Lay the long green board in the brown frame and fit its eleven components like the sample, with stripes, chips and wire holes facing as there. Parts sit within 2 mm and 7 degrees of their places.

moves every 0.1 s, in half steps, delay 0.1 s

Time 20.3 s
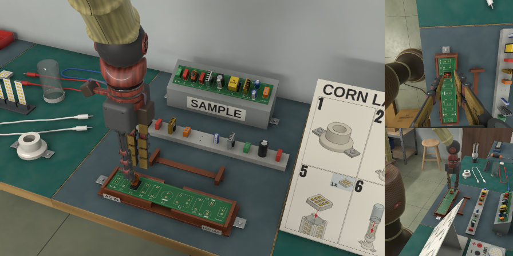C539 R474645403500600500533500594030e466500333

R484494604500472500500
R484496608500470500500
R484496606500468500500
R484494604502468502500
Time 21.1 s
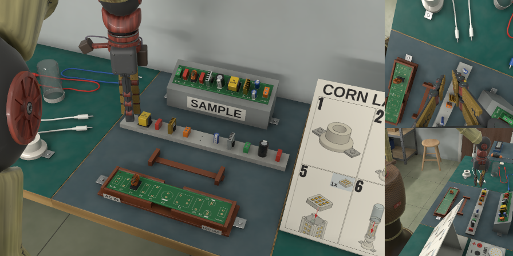C539 R466645449500600499489501599020e463523360

R494512540
R498514514
R500506500
R502500496502500500500
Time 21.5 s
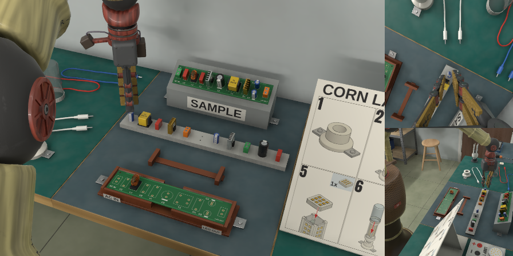C539 R465648457500600499484501599020e462528364

hold
hold
hold
hold
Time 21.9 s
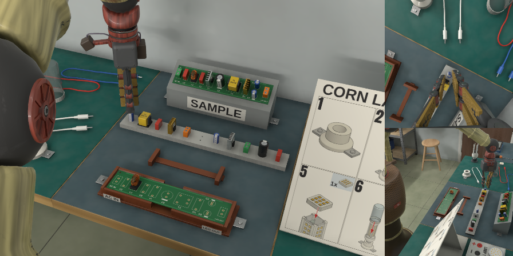C539 R465649457500600499483501599020e463528364

hold
R500508498
R502522498500498500500
R502528498
R502520498
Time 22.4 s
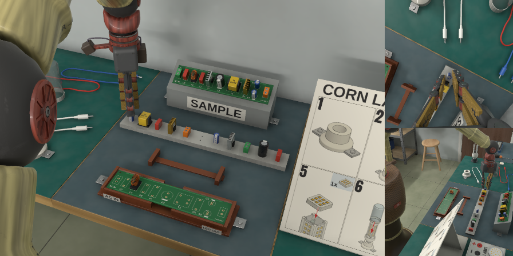C539 R465653457500600499483501598020e463531366

R500508496
R500498496
hold
R500496498500500500489
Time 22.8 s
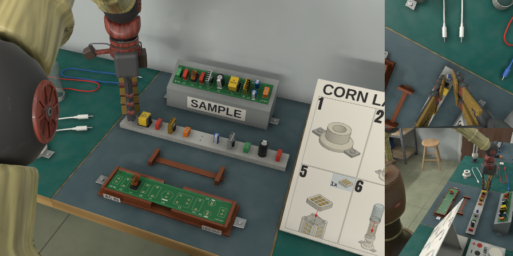C539 R465654457500600499483501598020e463531366

hold
hold
hold
hold
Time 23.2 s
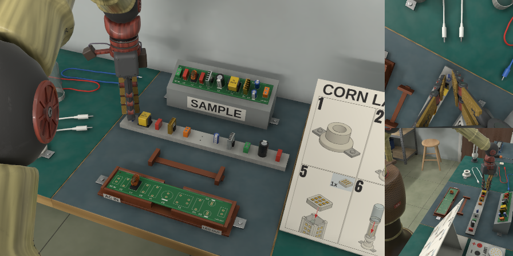C539 R465655457500600499483501598012e463532366

hold
hold
R502496496502500500497
hold
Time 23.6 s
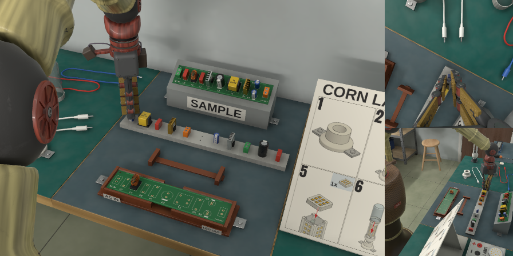C539 R465655457500600500483500598011e463531366

hold
hold
hold
R500486498
R500474496
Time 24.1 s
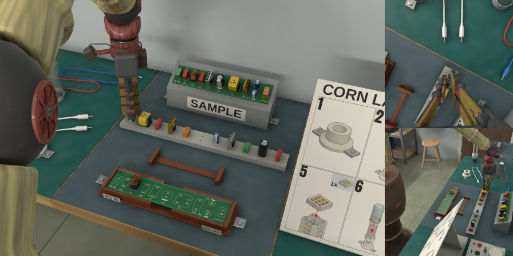C539 R465654457500600500483500598011e463531366

R504454492
R510442482500492500500
R528446458500466500500
R544462434500440500500
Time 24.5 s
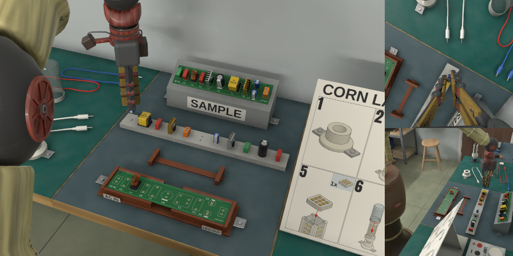C539 R468644453500600500472500596011e464523361

R550480428498418500500
R548490432498406500500
R546498432498400498500
R546498434500398498500
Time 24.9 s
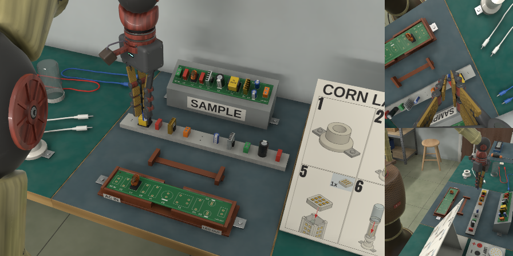C539 R480642437500600500413500550011e469513351

R544496432500398500500
R546496430500400500500
R548496432500400498500
R548496432498400498500
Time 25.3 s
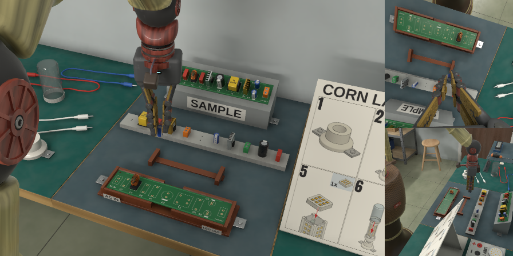C539 R488642424499600501401499487011e474507343

R546496432498398498500
R546496434498398498500
R546496432498400498500
R546496432500400498500
